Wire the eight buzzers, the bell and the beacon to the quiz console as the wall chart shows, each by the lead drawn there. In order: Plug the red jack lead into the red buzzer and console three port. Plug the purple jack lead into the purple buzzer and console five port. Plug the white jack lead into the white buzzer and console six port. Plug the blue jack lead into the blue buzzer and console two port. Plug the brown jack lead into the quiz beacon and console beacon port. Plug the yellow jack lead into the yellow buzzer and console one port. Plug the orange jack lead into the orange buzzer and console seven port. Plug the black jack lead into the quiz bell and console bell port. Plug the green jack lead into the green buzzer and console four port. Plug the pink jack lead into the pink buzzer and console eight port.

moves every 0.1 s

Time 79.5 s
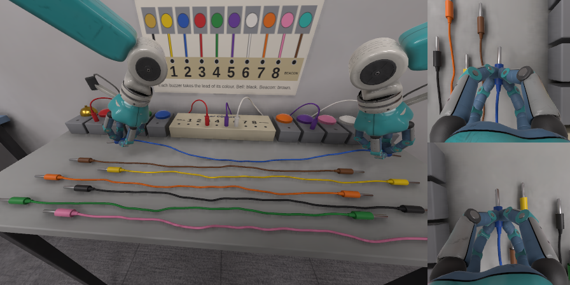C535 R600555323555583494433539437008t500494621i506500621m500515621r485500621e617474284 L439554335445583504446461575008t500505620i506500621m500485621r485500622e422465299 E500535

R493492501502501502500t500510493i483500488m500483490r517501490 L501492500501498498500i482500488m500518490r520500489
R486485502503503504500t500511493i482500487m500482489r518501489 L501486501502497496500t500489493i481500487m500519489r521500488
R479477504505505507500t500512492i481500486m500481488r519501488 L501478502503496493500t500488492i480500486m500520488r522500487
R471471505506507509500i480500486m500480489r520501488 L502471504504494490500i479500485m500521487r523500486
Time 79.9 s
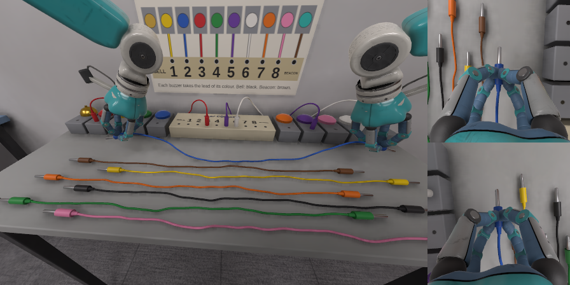C535 R594550324550586495429538441007t500495620i506500621m500515621r485500621e617471284 L440549336450586504441462571007t500505620i506500621m500485621r485500622e419461298 E500535

R466465506507508511500t500513491i479500484m500479487r521501487 L502466505505493488500t500487491i478500484m500522486r524500485
R462462508508508512500t500514490i478500483r522501486 L503463505506492487500i478500483m500523486r525500484
R461460508508508512500m500478486r523501486 L503461504506491487500e476475488
R462461507508509512500 L503462504505492487500e479478488
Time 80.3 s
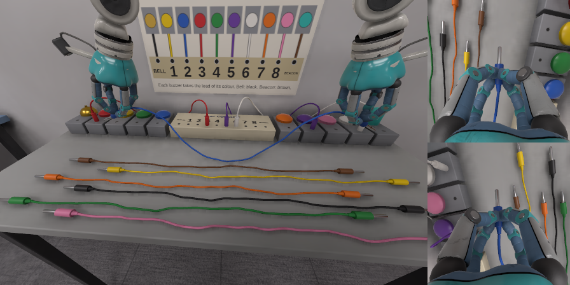C535 R578534327534594500417531454006t500495620i505500620m500515621r485500621e615465285 L441534338466594507427469561006t500504620i506500621m500485621r485500622e409451295 E500535

R462462508508509512500 L503462505505492486500e478481487
R461463510508509513500 L503463507505492486500e480485488
R460465512508508513500 L503465510505492487500e484487489
R460468515509509513500 L503468513506491487500
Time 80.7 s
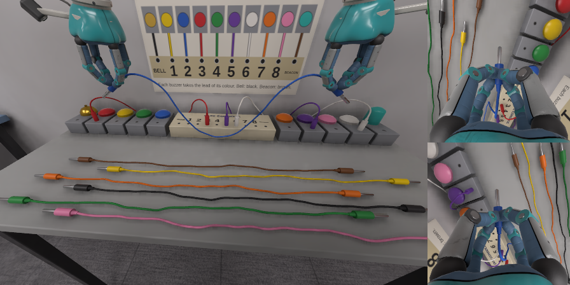C535 R561519332517598508407519469006t500495620i506500620m500515621r485500621e612459287 L443519342484598511415481549006t500504620i506500621m500485621r485500622e400444289 E500535

R460470519509509513500e483491509 L504470516506491486500
R459472521509509513500e480491510 L504472518506492486500
R458474523509509513500 L504474520506492486500
R459475523509509513500 L505475520506491486500
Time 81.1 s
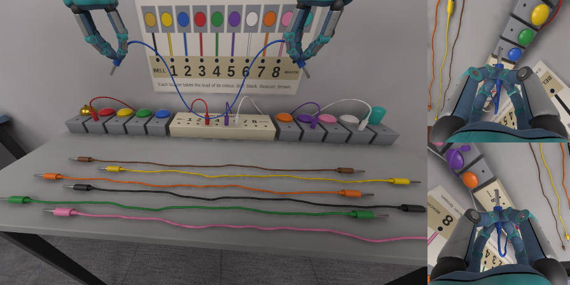C535 R542507341500598520401503484006t500495620i506500620m500515621r485500621e603456291 L445506350503598519407496537006t500504620i506500621m500485621r485500622e396442286 E500535

R459474524509509513500 L505474521506491486500
R458474523509509513500 L504474521506491486500
R458475523509509513500 L504474520506492486500
R458476523509509513500 L505476520506492485500
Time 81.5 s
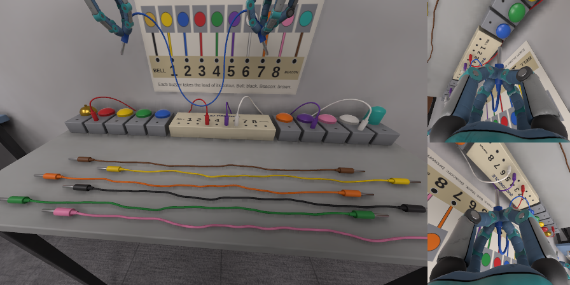C535 R523496352485593533401485497006t500495620i506500620m500515621r485500621e592455295 L447496359520594529404513524006t500504620i506500621m500485621r485500622e394442286 E500535

R460480522509509513500t500515489i476500481m500477484r524500484 L505479519506491485500e498500500
R460484521509509513500t500517487i474500477m500473481r527500480 L504484518506491486500
R461490519510510513500t500515489i476500481m500477484r524500484 L504489516506491486500
R461497517510510513500t500517488i474500478m500474482r527500481 L504497514506491486500
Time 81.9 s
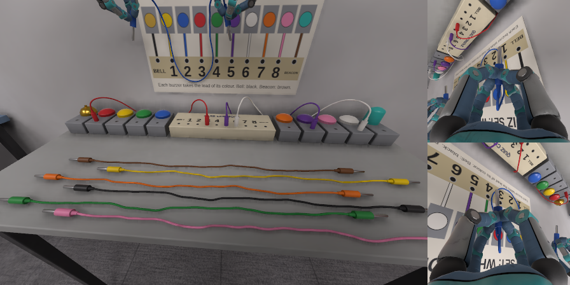C535 R505490362473584548406466507005t500496620i505500620m500514620r485500621e581455298 L450489368535584540406532514006t500504620i506500621m500485621r485500622e392444285 E500535

R462502515509509513500t500519485i471500474m500471478r530500477e477509504 L504502512507492486500
R466509513508508512500t500520484i470500472m500470477r531500476e479510503 L504508510506492487500
R473515510507507510500 L503515507504493489500
R481524506505505507500t500517487i472500476m500472480r529500479 L502524504503496492500e495513501
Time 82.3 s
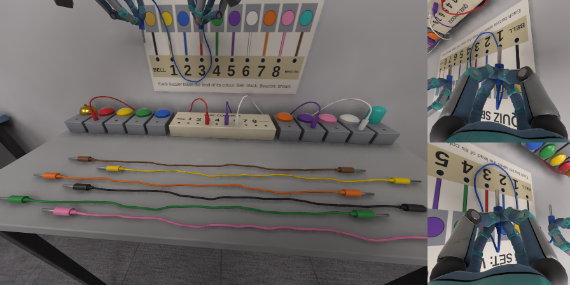C535 R491493368466572560415449514004t500496620i505500620m500514620r486500621e571459300 L452492373545573551413549506006t500504620i506500621m500485621r485500622e389449285 E500535

R489533502504503504500t500513491i478500483m500479487r522500486 L501533502503498495500
R495541499 L501542499m499522486
R499547498501500501500 L500547497500499499500m499522486
R500547497m500478486 L500547496m499522486r525501484
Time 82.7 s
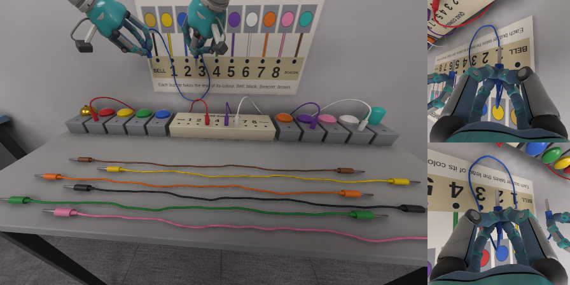C535 R487511369465569564418445514005t500496620i506500620m500515621r486500621e570470300 L452510374547570554415553505006t500504620i506500621m500485621r485500622e388457286 E500535

R500546495 L500545495m499522486r525501484e503519505
R500543492 L500543492m499522486r525501484
R500538488 L499537488m499522486r525501484
R499531485 L499531484m499522486r525501484
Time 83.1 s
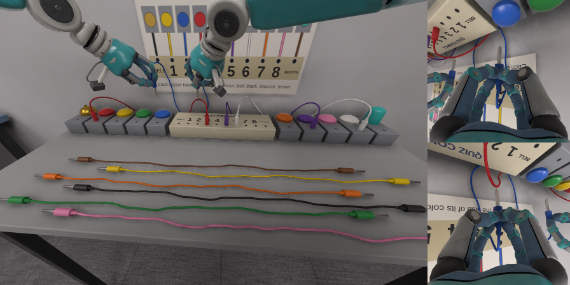C535 R487530366465569564418445514005t500496620i506500620m500515621r485500621e570482299 L452529371547570554415553505006t500504620i506500621m500485621r485500622e388465287 E500535

R499526481 L498526481m499522486r525501484
R499521481 L498521481m499522486r525501484
R499517485 L499517484m499522486r525501484
R499513489e500507498 L500513488m499522486r525501484e499503499
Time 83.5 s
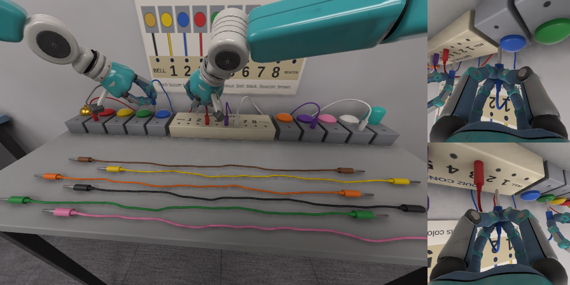C535 R487540359464569564418445514005t500496620i506500620m500515621r485500621e571489297 L451540364547570554415553505006t500504620i506500621m500485621r485500622e386467286 E500535

R500508494e500503499 L499509493m499522486r525501484
R500504497 L500503497m499522486r525501484
R500502498 L500501499m499522486r525501484
Lm499522486r525501484
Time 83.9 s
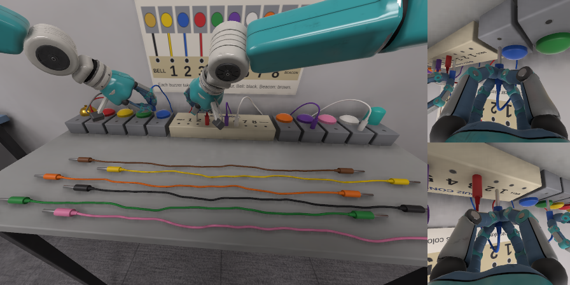C535 R487543358464569564418445514005t500496620i506500620m500515621r485500621e571490297 L451543362547570554415553505006t500504620i506500621m500485621r485500622e386468286 E500535

Lm499522486r525501484
Lm499522486r525501484
R500498499499500499500 L500500498499500501500m499522486r525501484
R500500499497500498500 L500502497498500501500m499522486r525501484
R500502499 L500503498498500501500m499522486r525501484
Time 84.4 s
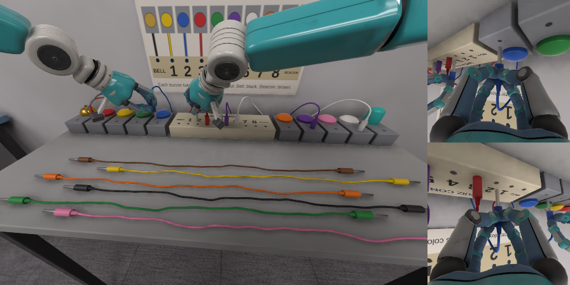C535 R487544357465570562417446515005t500496620i506500620m500515621r485500621e571490297 L451544362546571553415552504006t500504620i506500621m500485621r485500622e386468286 E500535

R500504499499500499500 L500504499m499522486r525501484
R500505500 L501504500m499522486r525501484
R500505501 L501504501m499522486r525501484
R500505501i477500483r523500486 L501505501m499522486r525501484
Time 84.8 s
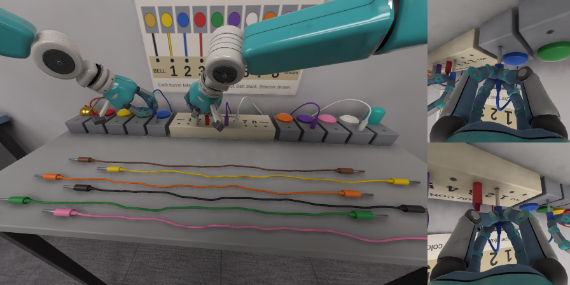C535 R487546358466571561416447515005t500496620i506500620m500515621r485500621e570491297 L451546362546572552414552504006t500504620i506500621m500485621r485500622e388469287 E500535

R500507500 L501507499m499522486r525501484
R500510499r523500485 L500510499m499522486r525501484
R500513499 L500513499m499522486r525501484
R501516499t500515489i476500481m500476484r525500483 L499516499t500486489i476500481m499524484r526501481
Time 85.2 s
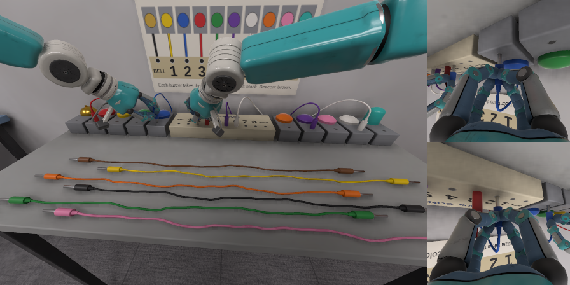C535 R486550358466571562417447515005t500496620i506500621m500515621r485500621e569493296 L451550362546572553414552504006t500504620i506500621m500485621r485500622e388472288 E500535

R501518499t500517487i473500477m500473481r528500480 L499517499t500483487i473500477m499527481r529501478
R501517499t500519485i470500473m500470477r531500477 L500517499t500482486i471500474m499530478r532501475
R500515500t500520484i469500471m500469476r532500475 L500516500t500481485i470500472m499531476r533501474
R501511500 Lm499531476r533501474
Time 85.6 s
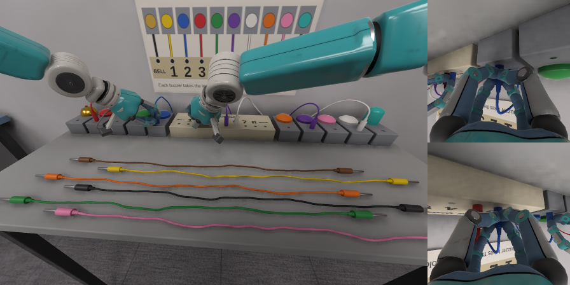C535 R487554358466570562417447514005t500496620i506500621m500514621r485500621e568496296 L451554363546571553415552504005t500504619i506500621m500486621r486500621e389476288 E500535

L500509499m500531475r532500474
R501505500498501500500 L500505499
R501498500 L500498499
R501496500 L500496499
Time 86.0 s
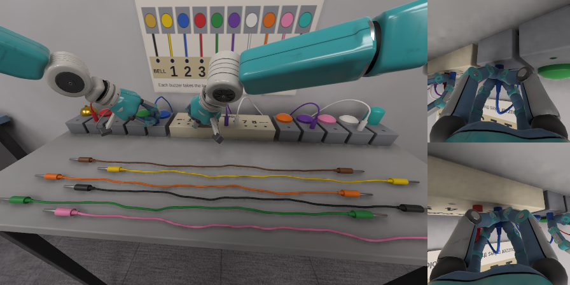C535 R487554358466571562417447516004t500496620i505500621m500514621r486500621e568496295 L451554362546572553415552504004t500504619i506500621m500486621r486500621e389475287 E500535

R500499500 L500499499
R500500499 L500501499t500486490i475500480m500525483r527500482
Lt500487490i476500481m500524484r525500483
hold
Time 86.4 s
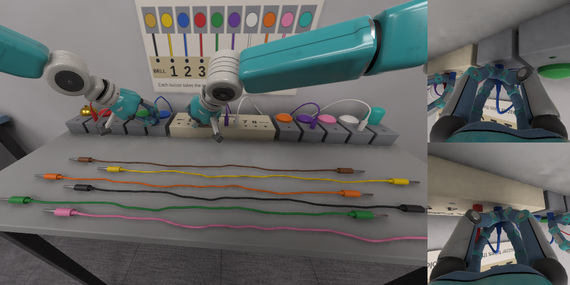C535 R487554358467571562417447516004t500496620i506500621m500514621r486500621e568496295 L451554362546572553414552504005t500503619i506500621m500486621r486500621e389475288 E500535

Lt500485488i473500477m500527480r529500479
Lt500482486i471500474m500530477r531500476
Rt500517486i472500475m500472479r529500478 Lt500491494i483500489m500517491r518500490
Rt500503496i488500490m500485491r516500491 Lt500501500i499500500m500500501r500500501
Rt500486502i510500500m500502500r498500500 Lt500502500i501500500m500499500r499500500
Rt500480503i518500502m500509502r491500502 Lt500503500i502500500m500498500r498500500
Rm500510502r490500502 Lt500503499i503500499m500497499r497500499
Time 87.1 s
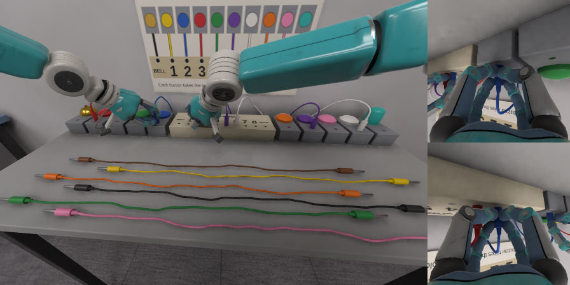C535 R487554358466571561417447516018t500486621i512500620m500517621r483500622e568496295 L451554362546572553414552504011t500507620i509500622m500483622r483500622e389475287 E500535

R501500500t500491502i512500503m500510502r490500502 Lt500510501i511500500m500492500r492500500
Rt500494502m500504501 Lt500513503i513500501m500488501r489500501
Rt500494503r493500502 Lt500512503r490500501
Rt500493503m500499500r495500501 Lt500508502i507500501m500496501r497500501
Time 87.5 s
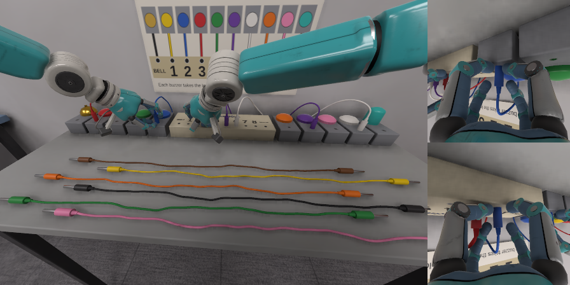C535 R486554358466571561417447516031t500481621i523500623m500525623r475500623e568496295 L451554362546572553415552504030t500517621i519500622m500473622r474500622e389475288 E500535

Rt500492503 Lt500508502i505500501m500502501r502500501
R502498499t500491503m500499500r498500500 L498498498t500508502i505500501m500504500
R504494495t500490503r499500500 L496494495t500509502m500504500r503500500
R507488490t500490503e513492503 L492488491t500508502i502500501
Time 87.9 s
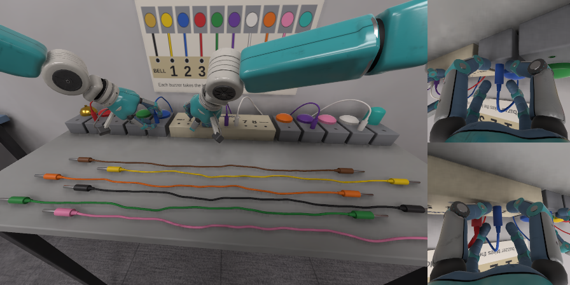C535 R487553357466571561417447516034t500477623i523500623m500524623r473500624e569495295 L451553361546572552414552504035t500523622i524500623m500475623r475500623e388474287 E500535

R510481484r501500500 L488481486t500506502
R512477481499499498500t500501500 L486477484499501502500t500499500i499500500
R514478481498497496500t500505499r502500500 L487478484498503504500t500497500e490472492
R515484485496494493500 L490484487497505508500t500496499
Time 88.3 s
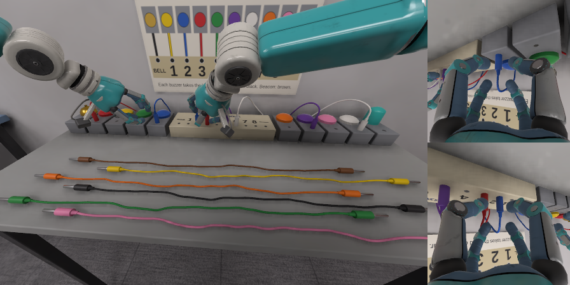C535 R492546350467573560415450515038t500473624i523500623m500524623r474500624e577489297 L445545355544574551413549505037t500526624i524500623m500476623r476500623e382466282 E500535

R517489490493492490500r502500499 L491490491496507511500
R518494492491491488500t500502499 L493495493494509514500
R518495493491490487500 L494496495494509515500
R520496492491490487500 L494496494494509514500
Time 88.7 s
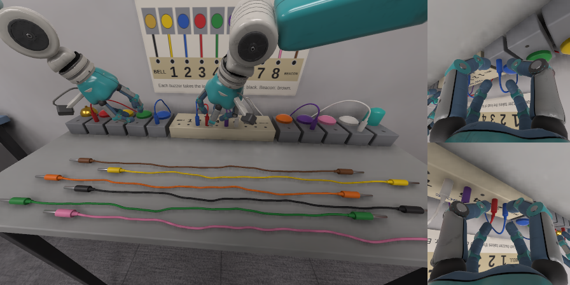C535 R500544346474584547406467508034t500476623i523500623m500524623r476500623e581481298 L442543352534585540406532512034t500524623i524500623m500476623r476500623e384460283 E500535

R524496491491490487500 L492496492494510514500
R529496488491489487500 L490497490494510515500
R536497487491490486500 L489497489494509515500e508489503
R542498485491490486500e520485497 L487497488494509515500e508488503
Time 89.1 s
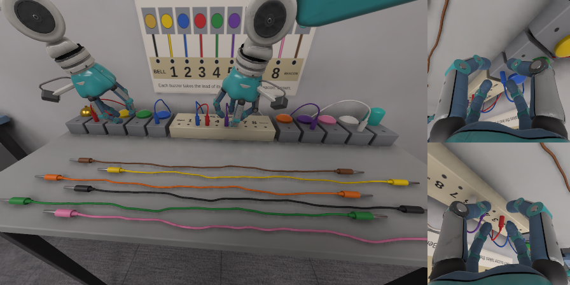C535 R513542341486594532401486496034t500476623i523500623m500524623r476500623e586474298 L437543348520594528404513524034t500524623i524500623m500476623r476500623e387455285 E500535

R544497483491490487500e522485495 L485497487494509515500
R546496483491490487500e522487494 L485497486494509515500
R545498483491490486500e521489493 L486498486494509515500
R545498484491490486500e519490493 L486498487494509515500
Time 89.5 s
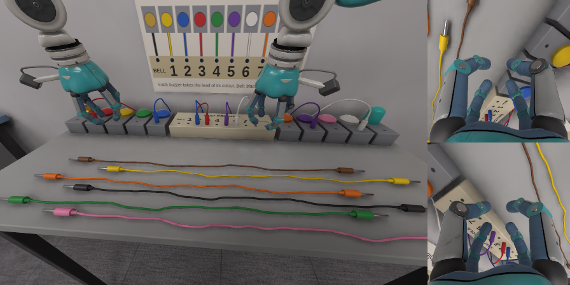C535 R533542334502598519402505482034t500476623i523500623m500524623r476500623e596468295 L430542342501598517407495537034t500524623i524500623m500476623r476500623e390451286 E500535

R545498484491490486500e517489493 L485498487494509515500
R545498483491490486500 L485499486494509515500
R545497483491490487500 L485498486494509514500
R545498483491490487500 L485498486494509514500
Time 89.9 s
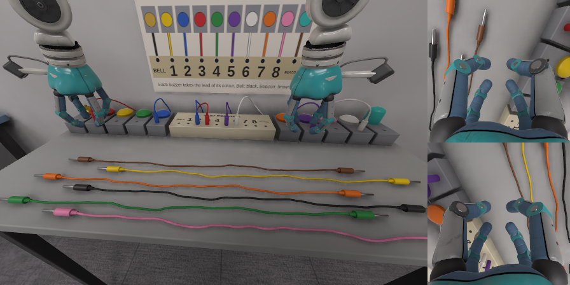C535 R554541327520598507409521465034t500476623i523500623m500524623r476500623e604463292 L423542336482598509416479550034t500524623i524500623m500476623r476500623e393448287 E500535

R544499484492490486500 L486498486494509515500
R541502484491490486500 L487501487494509515500
R536506486491490486500 L488506489494509515500
R527513490491490487500e496504503 L491513491494509514500
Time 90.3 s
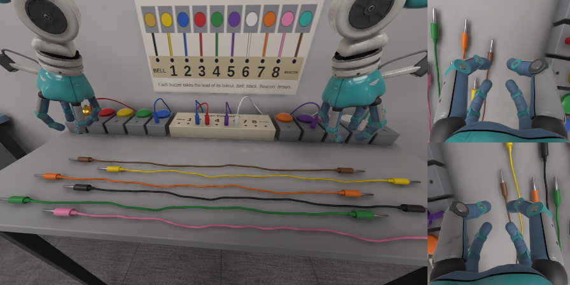C535 R572543321538592499421533449034t500476623i523500623m500524623r476500623e609462289 L417543331461592505430467563034t500524623i524500623m500476623r476500623e397448289 E500535

R518521493492490487500e488510507 L495520493494509514500
R512525495493492488500e485517509 L497523496495508513500
R509526495494494491500e487519507 L497523496496506510500
R506521496497496495500e491514505 L498518497498504506500e508519507
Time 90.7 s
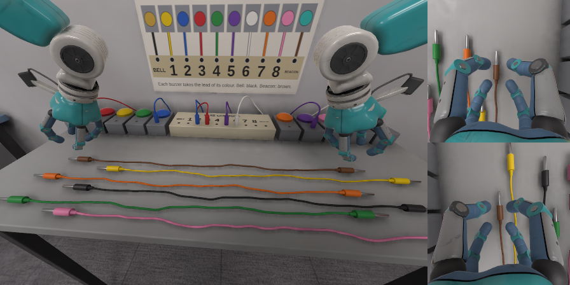C535 R578553318554584495434538436034t500476623i523500623m500524623r476500623e604468292 L415553329445584503444461573034t500524623i524500623m500476623r476500623e406455294 E500535

R504513498499498498500 L499512498e499516502
R502507498 L499507498e496511500
L500501499500500500500
hold
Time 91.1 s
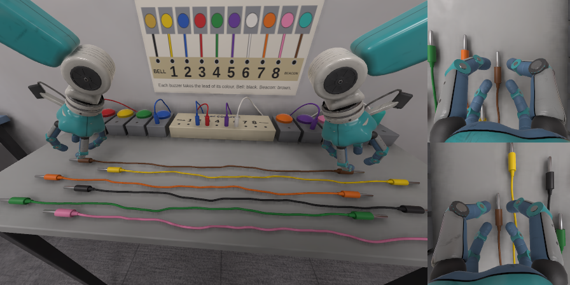C535 R580558318555583495436539434034t500476623i523500623m500524623r476500623e602471293 L414557329444583503446460574034t500524623i524500623m500476623r476500623e405460295 E500535

R500499499
hold
hold
R500502499500499500500 L500502499
R500506499 L500507499
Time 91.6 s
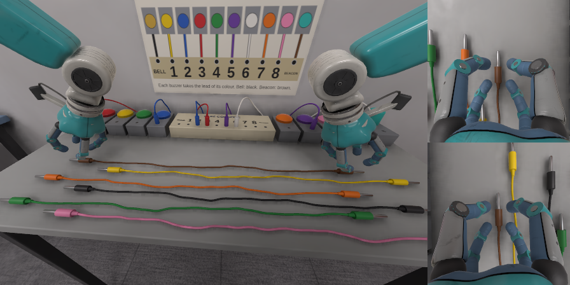C535 R580559318555583496436539433034t500476623i523500623m500524623r476500623e602471293 L414558328444583503446461574034t500524623i524500623m500476623r476500623e406461295 E500535

R500510499501498499500 L500512499500499499500
R499513499501497499500 L500515499
R499514499 L500514499
R500512500 L500512499
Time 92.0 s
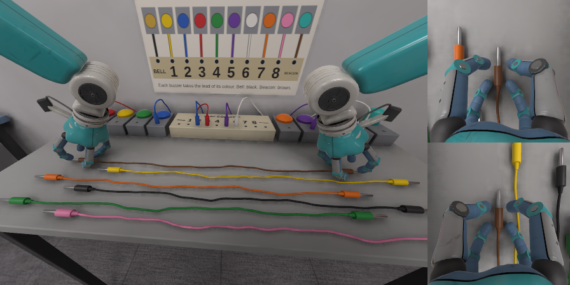C535 R579565318556583498438540432034t500476623i523500623m500524623r476500623e601475293 L414564328444583503445461574034t500524623i524500623m500476623r476500623e406466296 E500535

R501508499 L500508499
R500505499r499500501 L500506498
R500505499 L499505499500500500500m500498501
Rm500504502r497500502 L499504499m500496502r496500502
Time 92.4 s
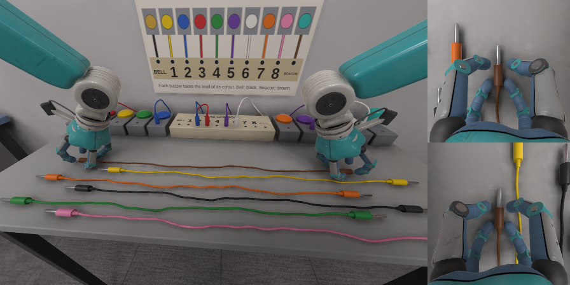C535 R579566318556583498438540432030t500476623i523500623m500520621r480500621e600477294 L415566329444583503445460574031t500524623i524500623m500480621r480500621e407468296 E500535

Rm500505503r496500503 Lr495500503
Rm500506503r494500503 Lm500494503r494500503
Rt500504500i496500500m500502502r499500502 Lt500496500i496500500m500499503r499500503
Rt500505500i495500500m500499502r502500502 Lt500495500i495500500m500501502r501500502
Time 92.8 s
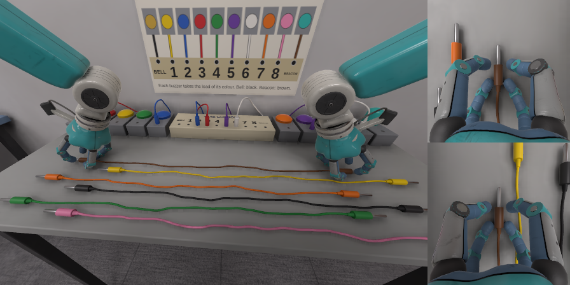C535 R579566318556583498438540432027t500478623i522500623m500519622r481500622e600477294 L415566329445583503445461574028t500522623i522500623m500481622r481500622e407467296 E500535

Lt500495500i495500500m500502501r502500501
Rt500505500i495500500m500503501r497500501 Lt500495500i495500500m500498501r498500501
Rt500505500i495500500r496500501 Lt500495500i495500500
Rt500505500i495500500m500505501 Lt500495500i495500500
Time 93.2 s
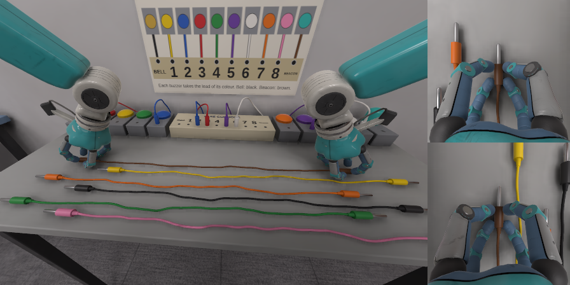C535 R579566318556583498438540432019t500484623i516500623m500517621r483500622e600477293 L415566329445583503445461574020t500516623i517500623m500483622r483500622e407468296 E500535

Rt500505500i495500500 Lt500495500i494500500
Rt500505500i495500500 Lt500495500i494500500
Rt500505500i495500500 Lt500495500i494500500
Rt500505500i495500500 Lt500495500i494500500
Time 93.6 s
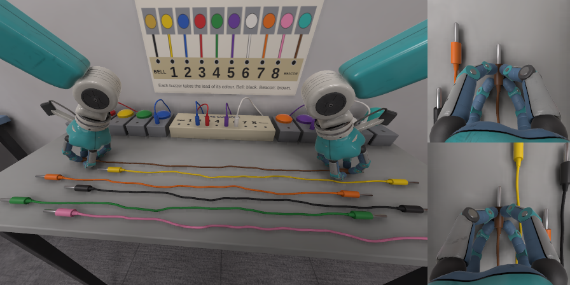C535 R579566318556583498438540432014t500489623i512500624m500517621r483500621e600477294 L415566329445583503445461574015t500511624i512500624m500483622r483500622e407468296 E500535

Rt500504498i493500496m500498500r503500499 Lt500499500i497500499m500499501r499500501
Rt500511492i482500488m500486494r515500493 Lt500493495i487500492m500509496r509500496
R501502499t500506496i488500493m500493498r508500497 L499502499t500495496i490500493m500506497r507500497
R501497499t500504497i491500495m500496499r505500498 L499498499i490500494m500506498r506500498
